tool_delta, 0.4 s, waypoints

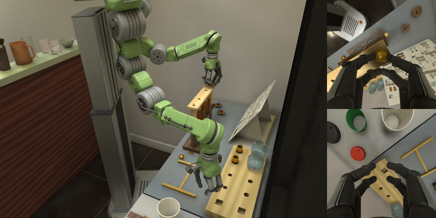R 122 725 633, 0 100 0, -44 0 90, 24, tips 19 -20 146, 18 20 147, -18 20 146, -18 -20 147. L 249 605 1283, 3 100 -7, 88 1 48, 21, tips 18 18 145, 18 -19 146, -18 -5 140, -18 5 141. Base. Camera 878, -3 51 86, 100 6 0

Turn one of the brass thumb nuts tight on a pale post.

R501500500i500500500m500500500r500500500 L504489499505500573485t500467481i500547469m500529479r500470479 B500501500
